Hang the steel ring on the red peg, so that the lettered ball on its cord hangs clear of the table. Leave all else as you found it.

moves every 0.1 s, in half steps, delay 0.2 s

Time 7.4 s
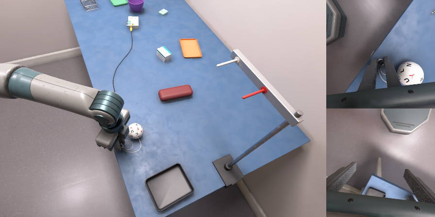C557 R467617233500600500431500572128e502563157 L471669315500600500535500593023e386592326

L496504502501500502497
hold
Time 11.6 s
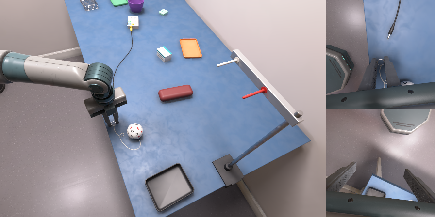C557 R467617233500600500431500572128e503562157 L461669339500600500587500550019e376593333

L496454500513510494500
L494446501520516491500
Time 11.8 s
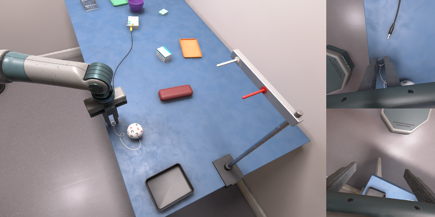C557 R467617233500600500431500572128e503562157 L461667339500600501587499549019e375591334

L496440502524518489500
L498432501525520488500
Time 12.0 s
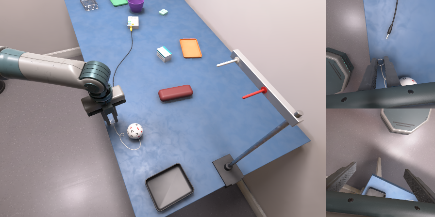C557 R467617233500600500431500572128e503562157 L461663339503600506589495546019e373589335

L498428501526520490500e481452511
L498422501526520490500e478446510
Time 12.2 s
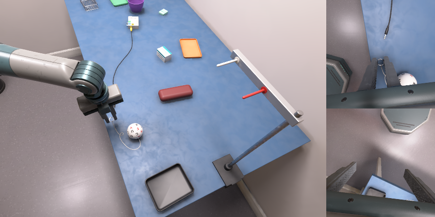C557 R467617233500600500431500572128e503562157 L461658340507599513591488540019e371585337

L496418502526518490500e482448508
L496416502525520488500e477446508
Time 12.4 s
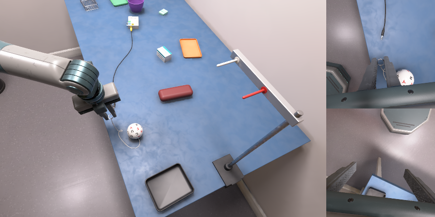C557 R467617233500600500431500572128e503562157 L461651340511597520593483534019e369581338

L497416499526520490500e478448506
L496418500526520490500
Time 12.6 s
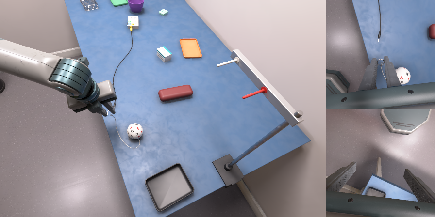C557 R467617233500600500431500572128e503562157 L461645340515595527594477527019e367576339

L496416500526520490500
L496418500525520488500
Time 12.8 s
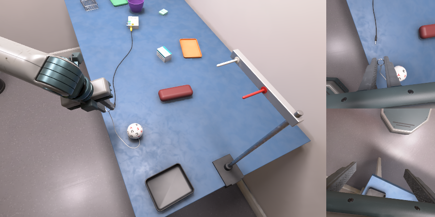C557 R467617233500600500431500572128e503562157 L461638340520592533594473520019e365572339

L496420500525520488500
L496422502527518487500
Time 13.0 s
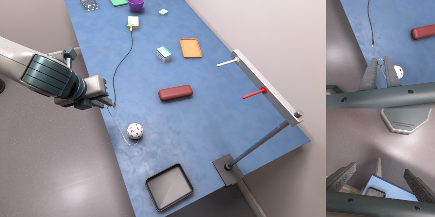C557 R467617233500600500431500572128e503562157 L461631340525589539594469512019e363568340

L499424503528520489500
L502426504528520489500
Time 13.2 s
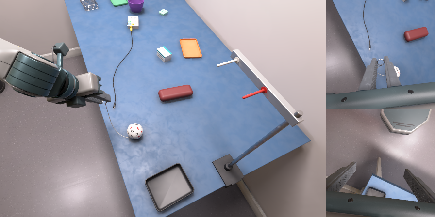C557 R467617233500600500431500572128e503562157 L460623340531584545593464502019e360565341

L505428506526520490500
L508430507525518488500
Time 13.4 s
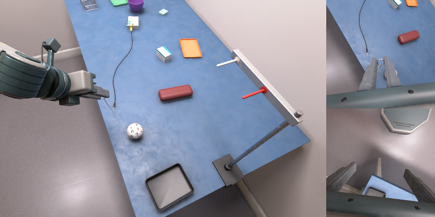C557 R467617233500600500431500572128e503562157 L461617341536579550592461494019e358562341

L513430509527520487500e483474501
L519432509527520487500e487474500
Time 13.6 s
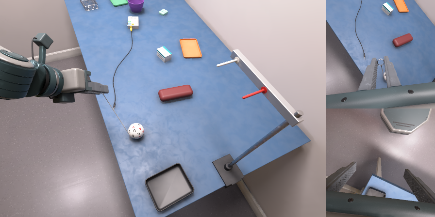C557 R467617233500600500431500572128e503562157 L461613341540575552591460488019e357559341

L526434508527520487500e490476498
L532438507527520487500
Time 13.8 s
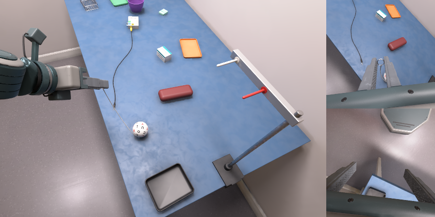C557 R467617233500600500431500572128e503562157 L463607342546569555588458480019e355557341

L540438506527520487500
L550440503527520487500
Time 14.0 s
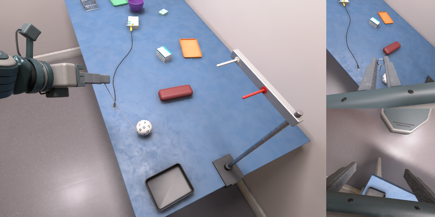C557 R467617233500600500431500572128e503562157 L466603342551563558586457471019e354555341

L559444499527520487500
L568448495527520487500
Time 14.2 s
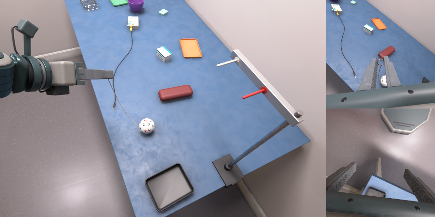C557 R467617233500600500431500572128e503562157 L469598343557557559582456463019e355554340

L578452488527520487500
L587456479527520487500
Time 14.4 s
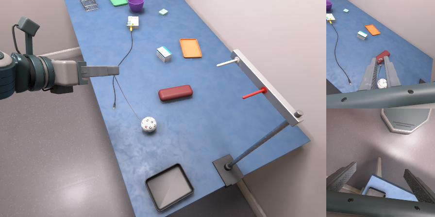C557 R467617233500600500431500572128e503562157 L475593343562551560579457456019e357553339

L596458473527520487500
L604462463527520487500
